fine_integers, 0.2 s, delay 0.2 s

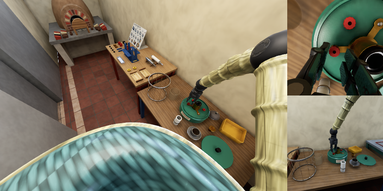R 793 50 857, 0 0 -100, -5 -100 0, 34. Base. Camera 106 49 1621, 46 40 -80, 66 -75 0
79301,4989,85660,31362,-763,37,3362,0,0,0

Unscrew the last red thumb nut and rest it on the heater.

79262,5220,83077,31362,-761,38,3362,-2,0,-4
